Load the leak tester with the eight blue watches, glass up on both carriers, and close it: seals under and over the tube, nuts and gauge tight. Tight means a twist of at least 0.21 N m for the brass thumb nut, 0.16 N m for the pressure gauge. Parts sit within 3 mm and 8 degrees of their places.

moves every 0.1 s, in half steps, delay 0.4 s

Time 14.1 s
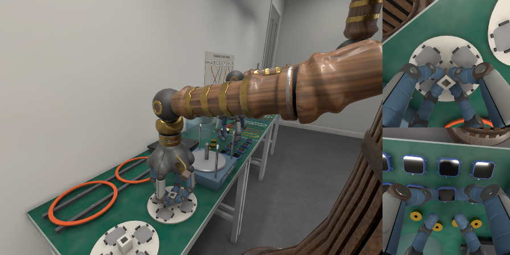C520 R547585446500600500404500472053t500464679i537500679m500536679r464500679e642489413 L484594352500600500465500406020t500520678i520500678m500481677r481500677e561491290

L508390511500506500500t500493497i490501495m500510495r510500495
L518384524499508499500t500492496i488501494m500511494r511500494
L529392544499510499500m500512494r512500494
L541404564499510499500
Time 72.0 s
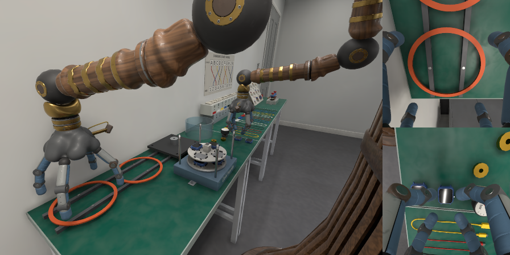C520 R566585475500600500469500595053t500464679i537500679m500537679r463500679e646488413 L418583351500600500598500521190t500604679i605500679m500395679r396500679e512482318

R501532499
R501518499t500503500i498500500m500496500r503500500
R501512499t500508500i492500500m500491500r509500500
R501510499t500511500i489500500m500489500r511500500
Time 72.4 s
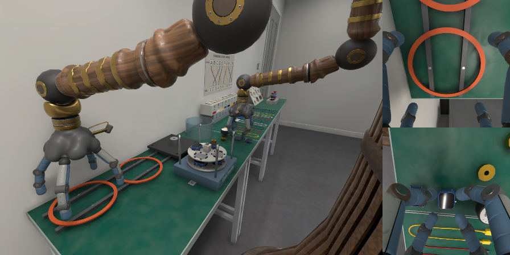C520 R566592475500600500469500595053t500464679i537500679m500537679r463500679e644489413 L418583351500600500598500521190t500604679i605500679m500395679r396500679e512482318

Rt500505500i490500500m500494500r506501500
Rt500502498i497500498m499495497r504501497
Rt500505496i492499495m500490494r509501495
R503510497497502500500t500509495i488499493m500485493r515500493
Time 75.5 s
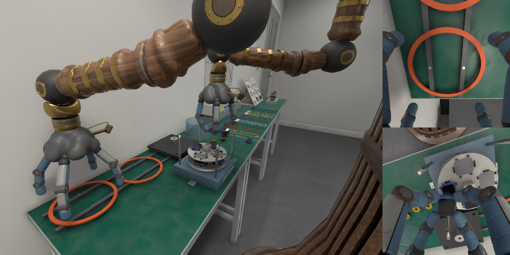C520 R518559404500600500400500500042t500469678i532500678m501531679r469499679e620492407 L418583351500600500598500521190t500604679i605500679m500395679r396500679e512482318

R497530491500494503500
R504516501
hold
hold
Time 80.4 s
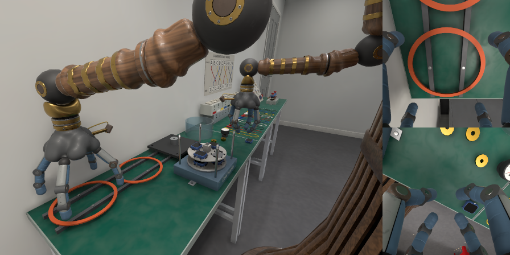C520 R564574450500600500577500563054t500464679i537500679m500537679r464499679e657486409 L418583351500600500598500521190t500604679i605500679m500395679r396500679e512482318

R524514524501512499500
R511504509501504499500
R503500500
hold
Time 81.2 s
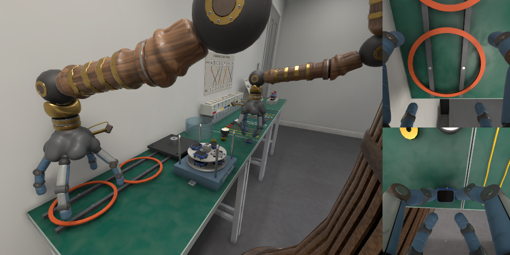C520 R579585467500600500597500526054t500464679i537500679m500537679r464499679e657486403 L418583351500600500598500521190t500604679i605500679m500395679r396500679e512482318

R499498496
hold
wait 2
R501514499
R503528500
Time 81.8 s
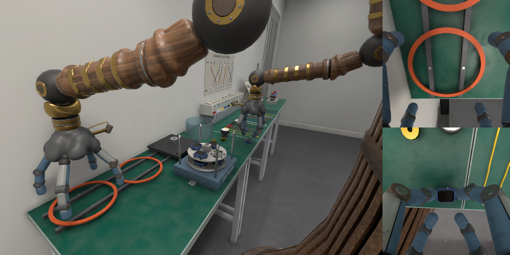C520 R579585467500600500597500526054t500464679i537500679m500537679r464499679e657486403 L418583351500600500598500521190t500604679i605500679m500395679r396500679e512482318

R503538500
R501540499
R503532497501500501500
R501520499t500503500i497500500m500496500r503501500
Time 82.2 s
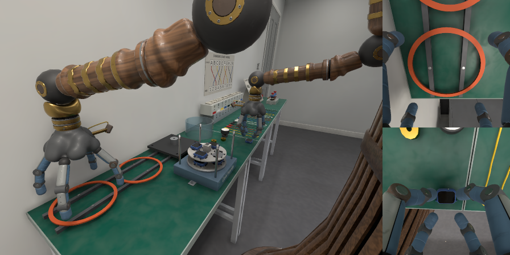C520 R579587467500600500597500526054t500464679i537500679m500537679r464499679e656486403 L418583351500600500598500521190t500604679i605500679m500395679r396500679e512482318

R501512499t500509500i491500500m500490500r509501500
R501508499t500504500i497500500m500497499r503500500
R500508497t500503498i494500497m500492497r506500497
Rt500505496i490500494m500488494r510499494
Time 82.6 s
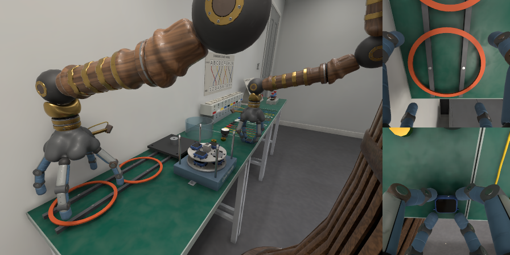C520 R579596467500600500597500526053t500464679i536500679m500536679r464500679e653487403 L418583351500600500598500521190t500604679i605500679m500395679r396500679e512482318

R499508499499500501500t500507496i487500494m500485494r513499494
Ri489500495m500487495
hold
hold
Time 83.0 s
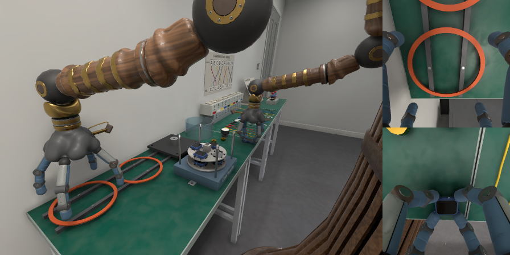C520 R580596467500600501597499526045t500468678i532500678m500533678r468501678e653487403 L418583351500600500598500521190t500604679i605500679m500395679r396500679e512482318

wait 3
R500502497
R500488497r512498495e508498506
R499466496499496501500
R497436491500482500500
R490416482500466500500
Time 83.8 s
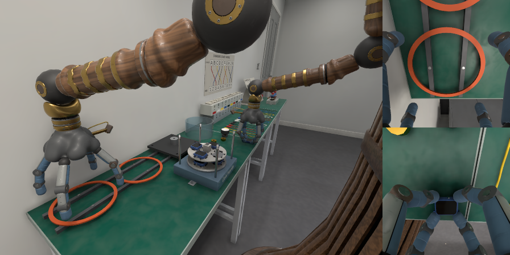C520 R579596467500600500597500526044t500469678i531500678m500532678r468501678e653487403 L418583351500600500598500521190t500604679i605500679m500395679r396500679e512482318

R475408463500446500500e535486521
R461410443500430500500i490502496r512498495e531486534
R450422429500418500500e518490541
R441436420499410499500e503494548
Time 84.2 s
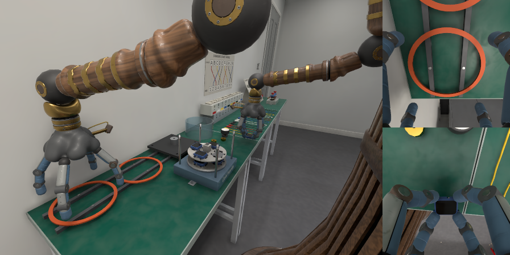C520 R578584465500600500592500539043t500468678i531499678m500531678r468500678e659485404 L418583351500600500598500521190t500604679i605500679m500395679r396500679e512482318

R440448416499404499500e487498552
R440458416499402499500e476502552
R440464416499402499500e464504549
R441466418497402500500e454508542
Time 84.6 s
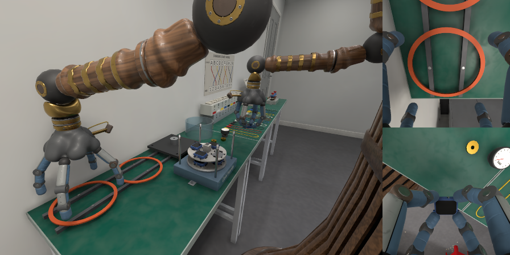C520 R567566450500600501553499585043t500468678i531500678m499531678r468500678e664483413 L418583351500600500598500521190t500604679i605500679m500395679r396500679e512482318

R443470419497402500500e446510536
R443470416500404500500e439512529
R441470415500404500500e431516518
R437474413499404501500e422518504
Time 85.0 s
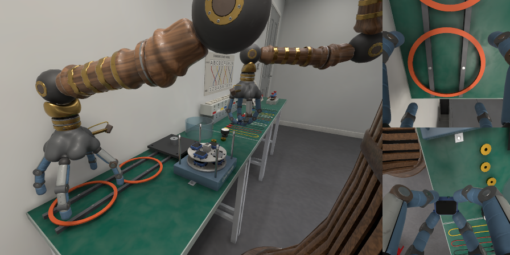C520 R554558432500600501479499598043t500468678i531500678m499531678r468500678e658483424 L418583351500600500598500521190t500604679i605500679m500395679r396500679e512482318

R434486410500408500500e417520487
R434498408500412500500e415520471
R443520416500424500500
R454540430499438501500
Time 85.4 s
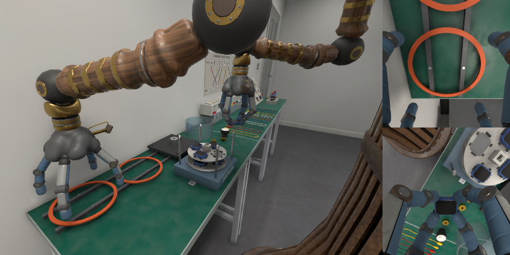C520 R540552413500600500417500556043t500468678i531500678m499531678r468500678e643486429 L418583351500600500598500521190t500604679i605500679m500395679r396500679e512482318

R471556453499454501500r512497495
R485562476500466503500e482506470
R494550491500478503500
R500530500500488503500
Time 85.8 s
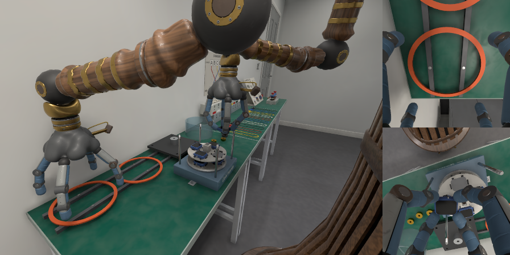C520 R526556395500600500400500499043t500468678i531500678m499531678r468500678e627490421 L418584351500600500598500521190t500604679i605500679m500395679r396500679e512482318

R501514501
hold
hold
R503498500500500500500
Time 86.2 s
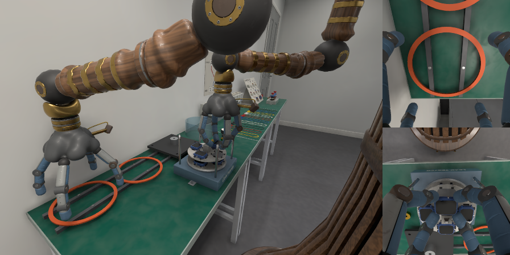C520 R524567391500600500402500480043t500468678i531500678m499531678r468499678e625491417 L418583351500600500598500521190t500604679i605500679m500395679r396500679e512482318

hold
R503500500
R503510500
R503520500500498500500
R503526500
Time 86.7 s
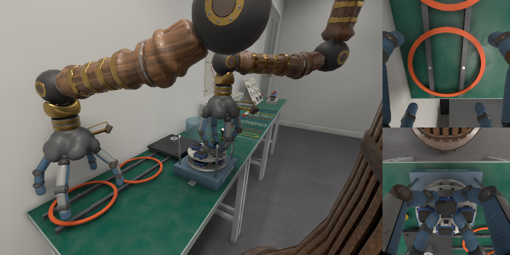C520 R524568391500600500402500480043t500468678i531500678m499531678r468499678e625491417 L418583351500600500598500521190t500604679i605500679m500395679r396500679e512482318

R503526500500498500500t500508497i490501496m502489496
R503518500
R503510500
hold
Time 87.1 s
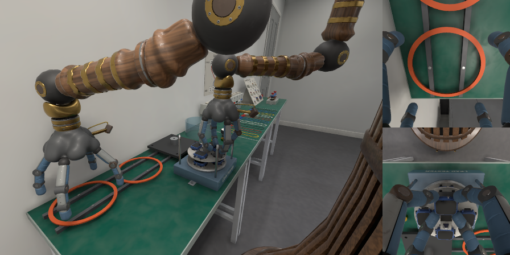C520 R524572391500600500402500479043t500468678i531500678m499531678r468499678e625491416 L418583351500600500598500521190t500604679i605500679m500395679r396500679e512482318

hold
hold
hold
R503500500
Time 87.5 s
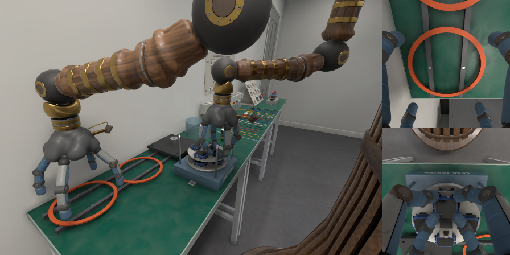C520 R524575391500600500402500478043t500468678i532499678m500531678r469500678e624491416 L418583351500600500598500521190t500604679i605500679m500395679r396500679e512482318

R504500501
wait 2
Rt500506498i492501497m501492497r508497497 L503512500
Rt500502499i497500499m500497499r503499499 L503528497
Rt500499500i501500500m500501500r499500500 L503538497
R501498501t500499500i501500500m500501500r499500500 L503540500
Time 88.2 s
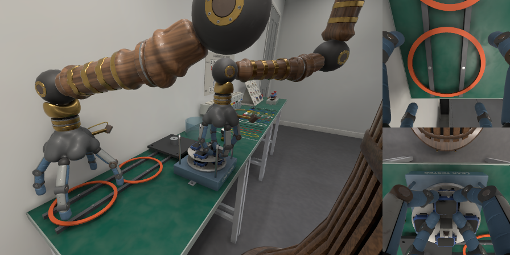C520 R524575391500600500402500478043t500468678i532499678m500531678r469500678e625491416 L418584351500600500598500521190t500604679i605500679m500395679r396500679e512482318

Rt500498500i502500500m500502500r498500500 L503530500
R503494500m500502500 L503516500t500497500i497500500m500503500r503500500
R503480500r498500500 L504508499t500491500i491500500m500508500r509500500
R503462500t500498500i502501500m500504500r497500500 Lt500488500i488500500m500512500r512500500
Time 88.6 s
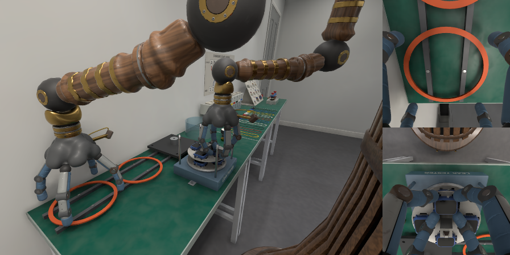C520 R524575391500600500402500478046t500467678i533499678m500532679r468500678e625491416 L418591351500600500598500521190t500604679i605500679m500395679r396500679e508480319

R503432503t500492500i508501500m500509500r491500500 L503498500t500491500i489500500m500511500r511500500
R501406510t500487500i514501500m500514500r486500500 Lt500502501i497500501m500503501r503500501
R498400530t500483500i518500500m500517500r482500500e494500500 Lt500498502i490500503m500510503r510500503
R495410555t500482500i519500500m500519500r481500500e490500499 Lt500493503i484500504m500516504r516500504
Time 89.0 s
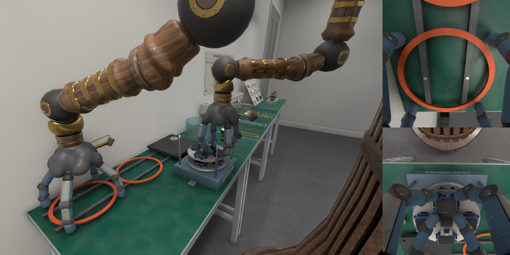C520 R524571391500600500402500478049t500465678i534499678m500534679r466500678e625491417 L418595351500600500598500521178t500598679i599500679m500401679r402500679e507479319

R492436586t500482500i519500500m500519500r481500500e489502491 Lt500490502i482500503m500516503r517500503
R488466610t500483500i519500500m500519500r481500500e487502487
R486494623t500483500i519500500m500518500r481500500e482502484 L503500500
R486512626t500483500i519500500m500518500r482500500e475504477 L503498500
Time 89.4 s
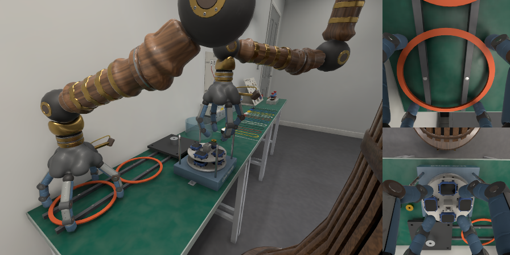C520 R523554394499600500402499478075t500452679i547500678m500547679r453500678e626491418 L418595351500600500598500521177t500599679i598500679m500402679r403500679e507479319

R485526627t500482500i518500500m500518500r482500500e465504467 L501484499
R485534624t500482500i518500500m500519500r482500500 L503466500
R489534612503502500500t500486500i518500500m500519500r482500500 L503442500500502500500
R492534600t500487500i514500500m500515500r486500500 L506426500500504500500
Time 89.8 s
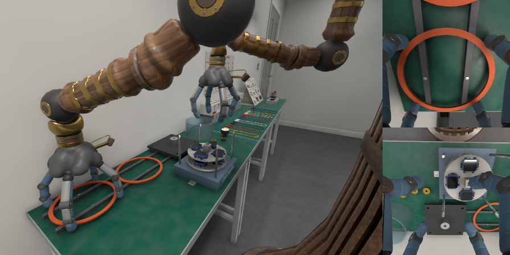C520 R520546421500600499403500478126t500427679i573500679m500572679r427500678e622491415 L418595351500600500598500521175t500598680i597501679m500403679r403501679e507479319

R491532593t500490500 L514424506501506499500
R491528588e401482448 L530432513501506499500
R492526583t500498500e396476463 L541438519499506499500
R492530586t500501500e387466474 L554444526499508499500
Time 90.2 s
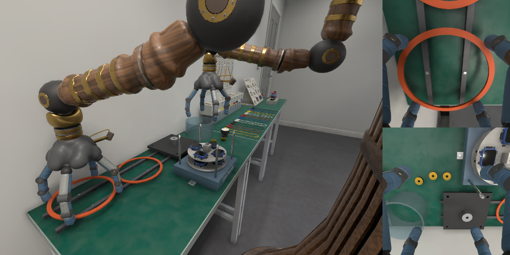C520 R517553447501600498402500478171t500406679i596500679m500596679r405500679e608491402 L418585351499600500598501520175t500598680i597501679m499403679r403501679e513482317

R490532592e376454494 L570452534499510499500
R490530595e380448518 L585460540499510499500
R490528589e409456542 L596464546500512500500
R491524582 L603466547501514499500
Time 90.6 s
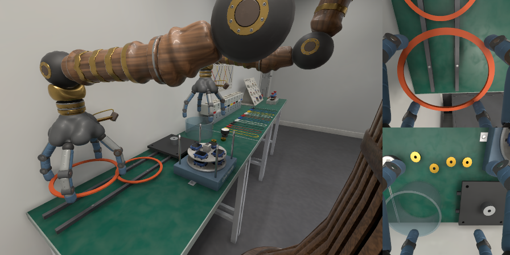C520 R514560466500600498402500478185t500397679i601500679m500602679r399500679e584486393 L425570354499600500599501515175t500598680i597501679m499403679r403501679e523486315

R497518562 L610466552500516497500
R500510540e490492538 L611464553499516499500
R498504518 L614466553499516499500t500492501m502515502r517500502
L613466552500518497500
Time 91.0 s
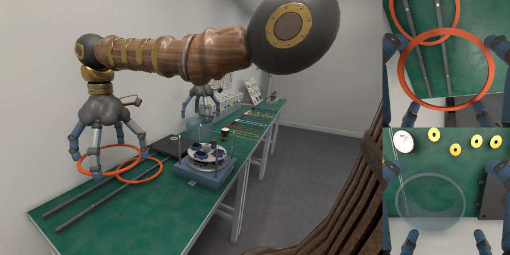C520 R511567486501600498402500478183t500399679i601500679m500602679r399500679e563476402 L443562364499600500600501506175t500598680i597501679m499403679r403501679e537490310

L610466552500518497500
L610466552500516497500
L611466553500516497500
L611468553500516497500
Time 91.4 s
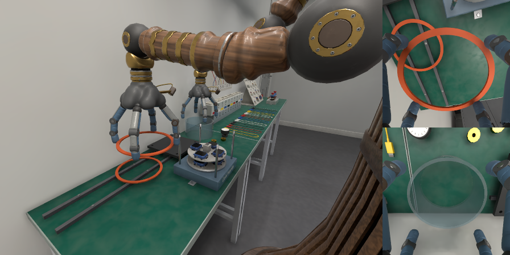C520 R511569494501600499402501478183t500399679i601500679m500602679r399500679e562475407 L468554376499600500600501493175t500598680i597501679m500403679r404501679e548492306

L607480552500514497500
L600496547501512499500
L579524534501510499500
L552552522500508497500
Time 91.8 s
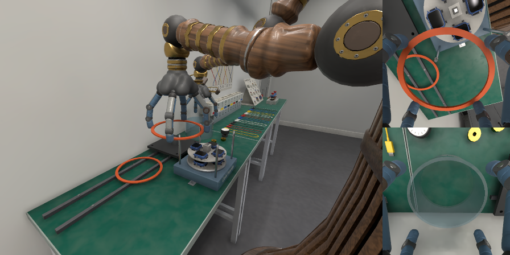C520 R511569494501600500402500479183t500399679i601500679m500602679r399500679e562475407 L492546387499600500598501480175t500598679i598501679m500404679r404501679e554492304

L525572511501506499500
L508576503501506499500
L501560499m500514503
L500538497
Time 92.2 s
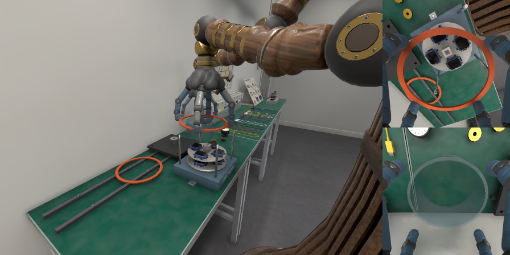C520 R511569494500600500402500479183t500399679i601500679m500602679r399500679e562475406 L510547396499600500596501473175t500598679i598501679m500404679r404501679e556492303

L501518496
hold
L501498499
hold
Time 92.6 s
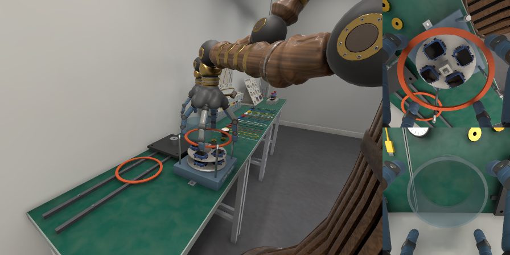C520 R511569494500600500402500479183t500399679i601500679m500602679r399500679e562475406 L514563398500600499595499469175t500598679i598501679m500404680r404501679e556492303

hold
hold
R500498497 L500498497
R500496494
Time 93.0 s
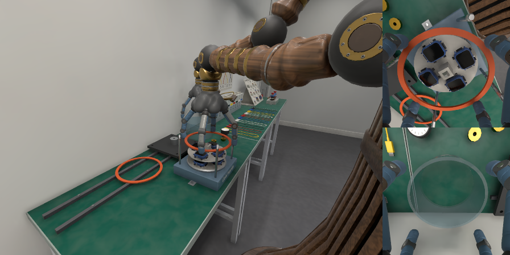C520 R511569494500600500402500479183t500399679i601500679m500602679r399500679e562475406 L514565398500600500595500469175t500598679i597501679m500404680r404501679e556492303

L500500497
hold
hold
L501510499
L501526499
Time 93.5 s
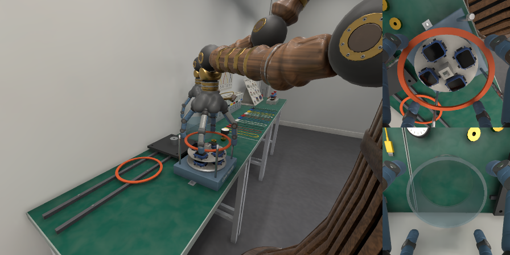C520 R510569494500600500402500479183t500399679i601500679m500602679r399500679e562475406 L514565398500600500595500469175t500598679i597501679m500404680r404501679e556492302

L500544500
L499556499499502501500
L499556499
L501550499
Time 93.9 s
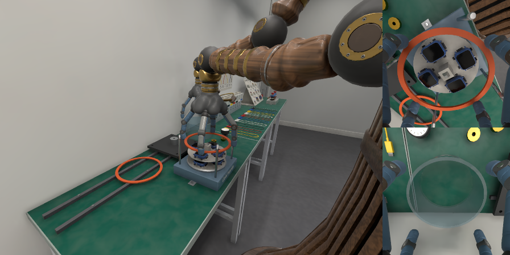C520 R510569494500600500402500479183t500399679i601500679m500602679r399500679e562475406 L514567398500600500595500469175t500598679i597501679m500404680r404501679e556492303

L501540499
L501530499
L501520499
L501512499
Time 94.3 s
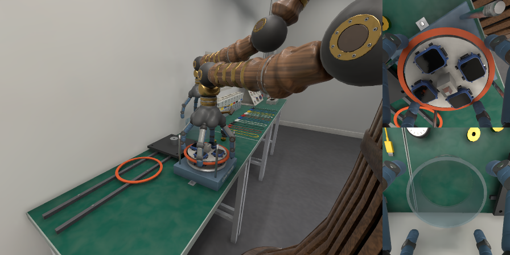C520 R510569494500600500402500479183t500399679i601500679m500602679r399500679e562475406 L513581398500600498595499468175t500598679i598501679m500404680r404501679e554492305

Li482500503m500514502r516501503
hold
hold
R501498499
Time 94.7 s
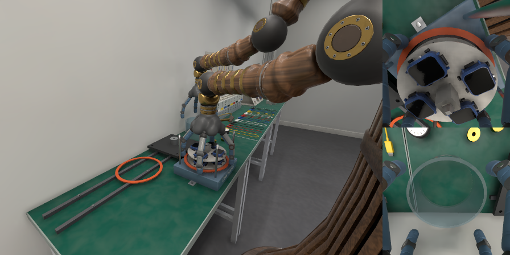C520 R510569494500600500402500479183t500399679i601500679m500602679r399500679e562475406 L513586398500600499595500468175t500598679i597501679m500404680r404501679e554492305

Re511506511
Re525514517
Re530516521
Re528514523
Re527512521
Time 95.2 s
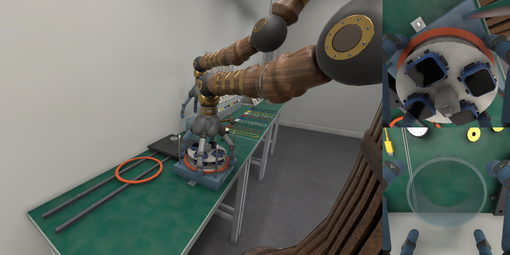C520 R510569494500600500402500479183t500399679i601500679m500602679r399500679e563476407 L513586398500600499595500468175t500598679i597501679m499404680r403502680e554492305

Re524510521
Re523508520
Re523508520
Re520506520
